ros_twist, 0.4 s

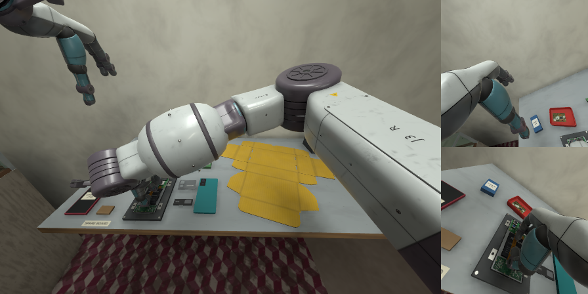R 663 183 818, 3 0 -100, 99 -16 3, 10, tips 24 37 132, 26 80 134, 9 54 91. L 731 246 1190, 35 2 -94, -94 0 -35, 119, tips 22 14 152, 30 -130 154, 6 -130 154. Base. Camera 267 -13 1248, 84 -12 -52, -14 -99 0

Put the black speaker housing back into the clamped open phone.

right_twist: {linear: {x: -0.010, y: -0.028, z: 0.059}, angular: {x: 0.00, y: 0.00, z: 0.00}}
right_gripper: {position: 0.012}
right_thumb: {thumb_x: 0.000, thumb_y: -0.017, thumb_z: 0.007}
right_index: {index_x: -0.003, index_y: 0.014, index_z: 0.006}
right_middle: {middle_x: 0.000, middle_y: 0.000, middle_z: 0.008}
left_twist: {linear: {x: 0.000, y: 0.000, z: 0.000}, angular: {x: 0.00, y: 0.00, z: 0.00}}
left_gripper: {position: 0.119}
left_thumb: {thumb_x: 0.000, thumb_y: 0.000, thumb_z: 0.000}
left_index: {index_x: 0.000, index_y: 0.000, index_z: 0.000}
left_middle: {middle_x: 0.000, middle_y: 0.000, middle_z: 0.000}
cmd_vel: {linear: {x: 0.000, y: 0.000}, angular: {z: 0.000}}
